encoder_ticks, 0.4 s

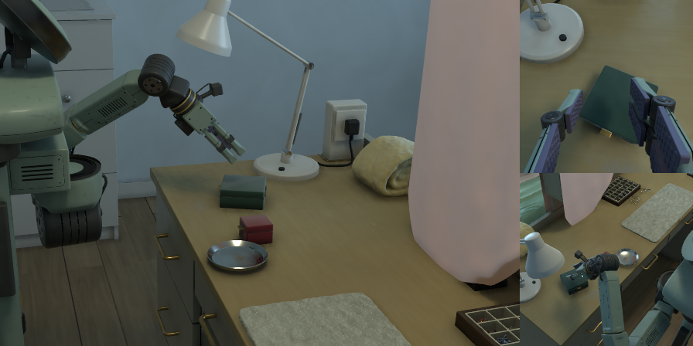R joints -97 88 45 132 87 90 -38, 604 190 875, 68 4 -73, 6 -100 0, 50. Torso joints 408. Camera 125 -1424 1464, 30 88 -36, 95 -31 4
944,3055,2559,3545,3043,3078,1617,50,408

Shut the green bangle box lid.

921,3069,2504,3523,2988,3103,1642,85,408
